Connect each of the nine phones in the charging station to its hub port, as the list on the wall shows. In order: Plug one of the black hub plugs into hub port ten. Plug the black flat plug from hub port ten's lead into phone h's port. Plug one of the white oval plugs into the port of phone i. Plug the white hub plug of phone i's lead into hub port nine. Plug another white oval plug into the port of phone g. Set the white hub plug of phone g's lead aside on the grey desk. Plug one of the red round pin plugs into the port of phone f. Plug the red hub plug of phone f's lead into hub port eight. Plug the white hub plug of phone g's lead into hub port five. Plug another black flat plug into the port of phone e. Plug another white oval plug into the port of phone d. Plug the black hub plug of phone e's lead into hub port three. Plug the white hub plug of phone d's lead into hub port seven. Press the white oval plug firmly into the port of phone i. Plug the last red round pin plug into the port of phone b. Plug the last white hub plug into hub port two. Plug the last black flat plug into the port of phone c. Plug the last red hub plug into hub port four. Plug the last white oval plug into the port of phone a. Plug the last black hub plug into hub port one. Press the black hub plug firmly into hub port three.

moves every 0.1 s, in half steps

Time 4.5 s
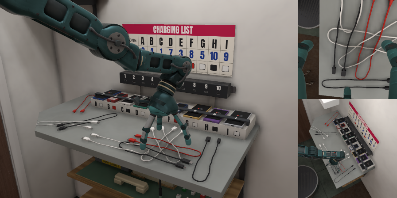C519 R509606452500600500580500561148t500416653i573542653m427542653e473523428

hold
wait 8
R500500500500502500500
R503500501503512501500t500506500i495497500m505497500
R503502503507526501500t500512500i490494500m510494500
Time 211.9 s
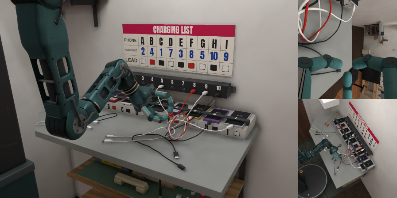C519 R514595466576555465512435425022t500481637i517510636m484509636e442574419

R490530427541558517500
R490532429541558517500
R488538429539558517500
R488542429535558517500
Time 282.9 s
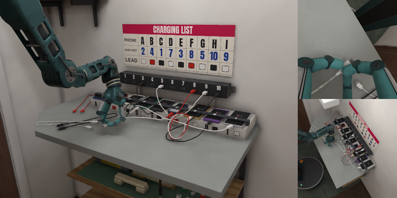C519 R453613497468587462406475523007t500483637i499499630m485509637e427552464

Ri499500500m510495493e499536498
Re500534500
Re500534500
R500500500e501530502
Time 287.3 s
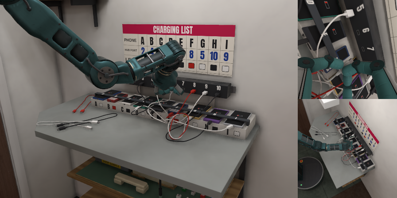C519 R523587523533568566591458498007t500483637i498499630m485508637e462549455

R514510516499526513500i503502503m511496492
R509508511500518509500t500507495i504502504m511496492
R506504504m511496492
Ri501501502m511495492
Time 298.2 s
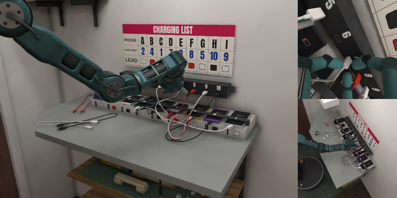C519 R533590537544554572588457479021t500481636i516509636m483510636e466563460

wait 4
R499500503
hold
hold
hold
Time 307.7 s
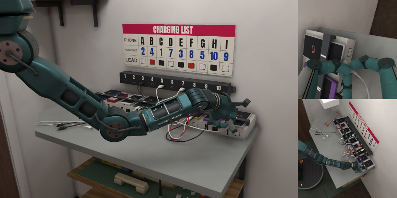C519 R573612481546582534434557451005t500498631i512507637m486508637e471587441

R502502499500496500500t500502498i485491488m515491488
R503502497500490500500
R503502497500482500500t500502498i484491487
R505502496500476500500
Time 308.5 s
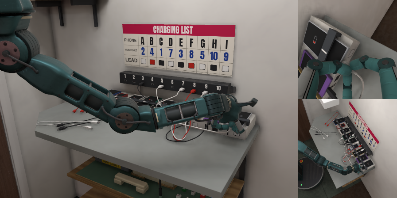C519 R574612480535582545451557434004t500500630i512507637m486508637e479578436

R504498498500486500500t500497502i490494492m511494492
R502500499500494500500t500493505i495497497m505497497
Rt500492505i497498498m503498498
Rt500497502i494496496m507496496
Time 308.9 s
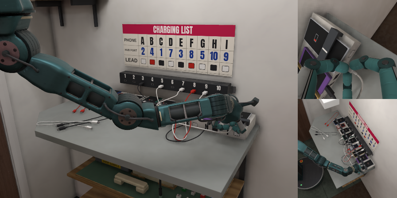C519 R574612480532582548455557431008t500493635i512507637m486508637e482575435

Rt500504497i488493491m512493491
Rt500508493i485491487m516491487
hold
R501502502t500503497
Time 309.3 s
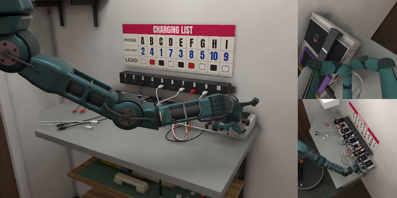C519 R574612480532582548455557431004t500499629i512507636m486508637e482574435

Rt500501500
hold
hold
R503500501t500502498i483490485m518489485
R503500503t500504497i481489483m520489483
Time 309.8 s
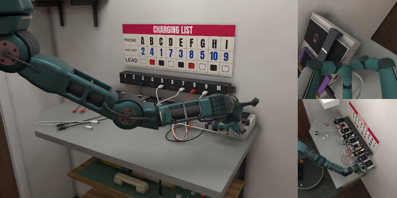C519 R574612480532582548455557431004t500500629i512507636m485508637e482574435

R504500505507500497500t500501500i485491488m516491488
R504500505516500491500t500496503i490494492m511493492
R504500505518500487500t500492506i495497497m506496497
R503498507517500488500t500491506i497499498m503498498
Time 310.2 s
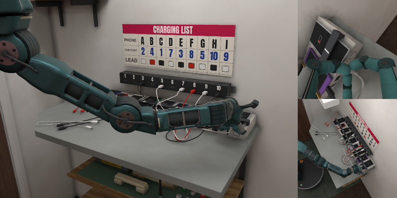C519 R575612480537574556459567438006t500496633i512507636m485508637e481576434

R503500507513500490500t500494504
R505500507510500493500t500502498i491495493m510494493
Rt500510493i484491487m517490487
Rt500512490i481489483m521488482
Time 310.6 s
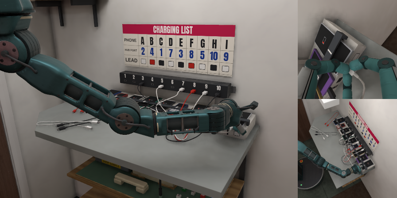C519 R575612481539570560462572442006t500496632i512507636m485509637e480577433

R501500502502500499500t500508494
Rt500504498
Rt500500502i480489482
Ri480489482
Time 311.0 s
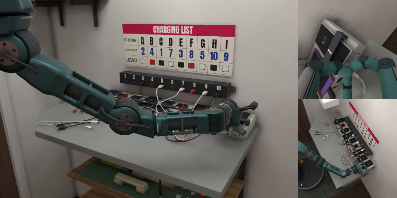C519 R575612481540569560462572442005t500502628i512507636m485508637e480577433

R504498505t500499503i479489481m522488481
R506496508i479489481m522488481
Ri479489481m522488481
R507496510t500499503i479489480m522489480
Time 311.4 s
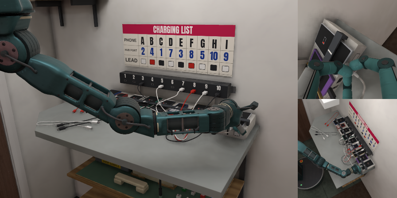C519 R575612481539569560461572442005t500502628i512507636m485508637e480577433

Ri479489480m523489480
Rt500498504i479490480m523489480
Ri479490480m523489480
Ri478490480m523489480
R506498508t500497505i478490480m523489480
R504498505i478490479m523490480
R502498499i478490479m523490480
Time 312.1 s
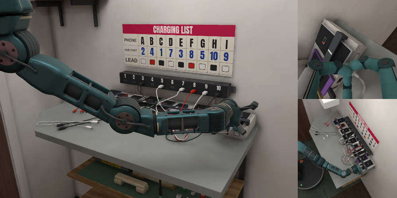C519 R575612481539569560461572442005t500501628i512507636m485509637e480577433

R498500496i478490479m524490479
R498500496t500497505i478491479m524490479
R498500495i478491479m524490479
Rt500497505i478491479m524490479
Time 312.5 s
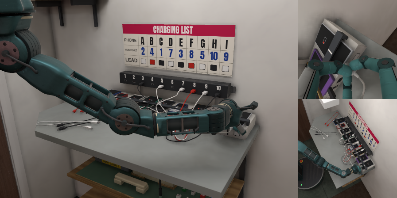C519 R575611481540569560462572442004t500501629i512507637m486508637e480578433

R499500492t500497505i478491478m524490478
Ri478491478m524490478
Rt500497505i478491478m524491478
Rt500496506i478491478m524491479
Rt500497504i482492484m519492485
R500502496t500499501i493497495m507497495
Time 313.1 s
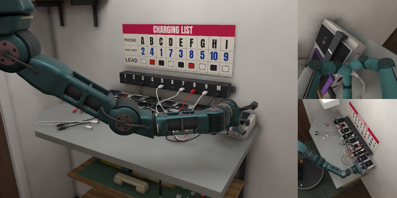C519 R575611481540569561462572442004t500500630i512507637m486508637e480578433

R503504501t500500499i501500500m499500500
Rt500499500i501501500
R502502499t500497500i502501500m498501500
R501502497t500496501i503502500m497501500
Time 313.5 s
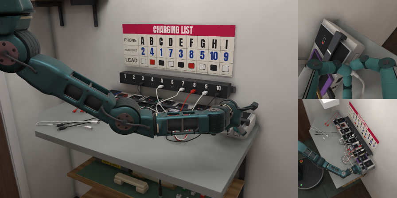C519 R575612481540569560462572442007t500499629i513508637m484509637e480577433

R498500496t500491502i505503500m495503500
R496496495t500486505m494504500
R496494495t500487505i502501500m495503499
Rt500490504m498501499
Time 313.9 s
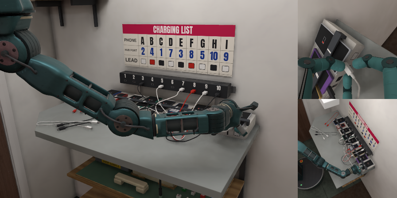C519 R575611480540569560462572442024t500485634i517510637m478513637e479578432

Rt500495503
Rm502499500
Rt500499501
Rm502499500
Rm502499500
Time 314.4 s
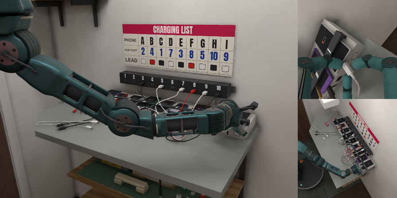C519 R575611480540569560462572442025t500481636i517510637m479512637e479578432

R500498500m502499500
Rm502499500
hold
Rm502499499
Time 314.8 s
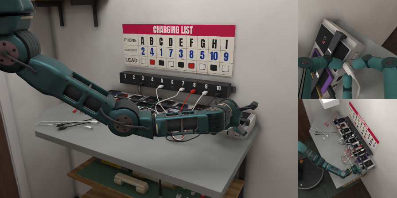C519 R575611480540569560462572442024t500481636i517510637m480511637e479578432

hold
hold
R496502495503500497500
R493506490508500494500
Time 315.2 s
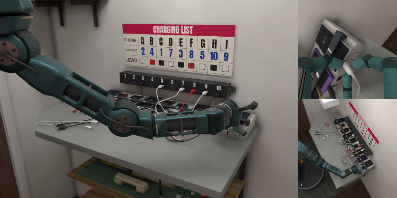C519 R575611480540569561462572442024t500481636i517510637m481511636e479579432

R493506488510498493500
R491502489510498493500
R491504489510500493500
R491504491510500493500m501499500
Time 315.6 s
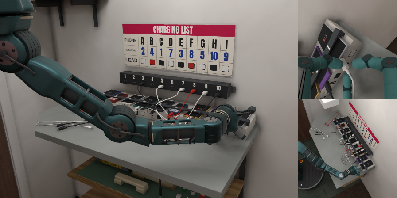C519 R573612478543562566466578448023t500481636i517510637m482511636e476582430

Rm502499500
Rm503498500
hold
Rt500502500i497498500m503498500
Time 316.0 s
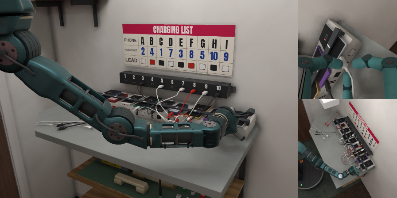C519 R572612477544559568468581450021t500481636i517510637m484509636e476583429

Rt500505500i495497500m505497500
hold
Rt500504500i495497500m505497500
Rt500504500i495497500m505497500
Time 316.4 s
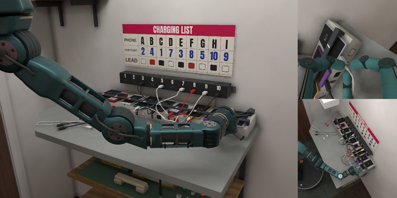C519 R572612477544559568468581450011t500486636i512507637m488507637e476583429

Rt500504500i495497500m505497500
Rt500504500i495497499m505497499
Rt500499500i495497499m505497499
Ri495497499m501499499
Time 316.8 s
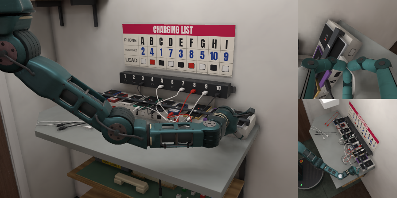C519 R572612477544559568468581450004t500489637i508505637m491505638e476583429

Ri495497499
Rt500504498i495497496m505497496
Rt500505498i494497495m507496495
Ri495497495
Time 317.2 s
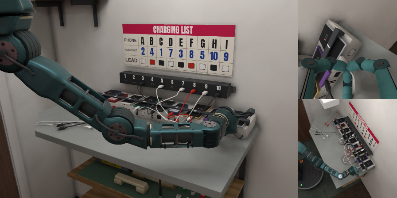C519 R572612477544559568468581450002t500489636i507504637m492505637e476583429

hold
hold
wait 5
R502500504
R502498505
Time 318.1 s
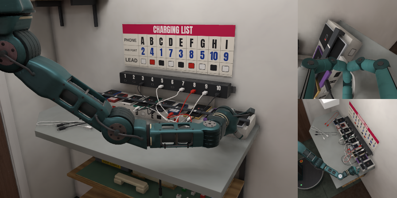C519 R572612477544559568468581451001t500490636i507504637m492505637e476583429

R503496507
R505498511
R506500513
R506502513
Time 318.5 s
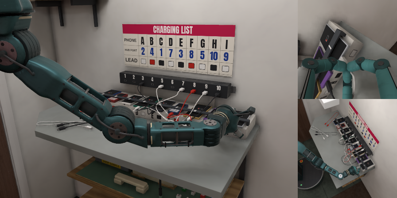C519 R573611477544559568468581451001t500490635i507504636m493504636e476582430

R506500513
R506500515m505497497
hold
hold
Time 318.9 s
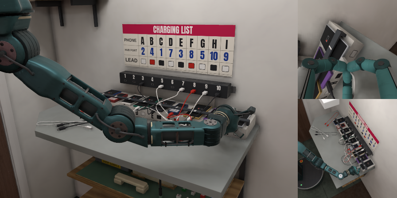C519 R573611477544559568468581451000t500490635i507504636m493504635e477582430

R507502516
R508502518
R509502520
hold
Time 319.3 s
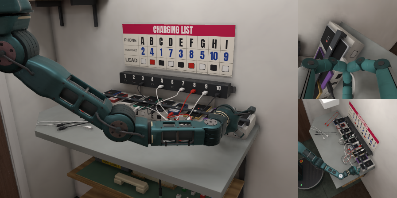C519 R573611478544559568468581451000t500491635i506504635m493504634e477581430

R509504520
hold
R508504518
hold
R507504516i496498499
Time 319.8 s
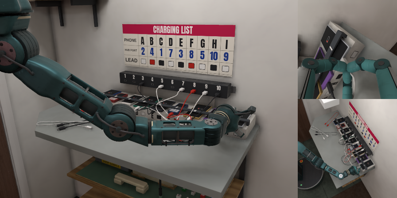C519 R573611478544559568468581451000t500491635i506504634m493504634e477581430

R506504508t500499500i499500500m501499500
R503504501t500494501i506503501m495503502
R503502501t500491502i510506502m491505502
Rt500491501i510506501m490506502
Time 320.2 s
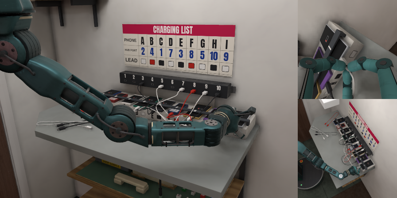C519 R573611478544559568468581450009t500486636i510506635m490506634e477582430

R501496502t500495501i507504501m491505503
R499496498t500498500m493504503
R498496495m498501501
R497496493m501500500
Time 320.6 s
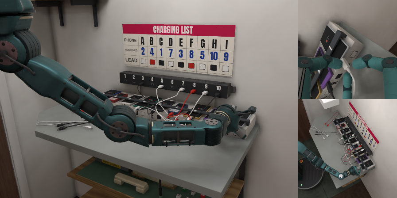C519 R573611477544559568468581450024t500480637i517510636m481511637e477582429

hold
hold
R498500501
hold
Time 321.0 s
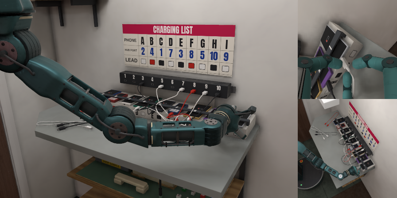C519 R573610476544559568468581450023t500480637i517510636m483510637e476582429

hold
R499490498
R498480496
R495470493
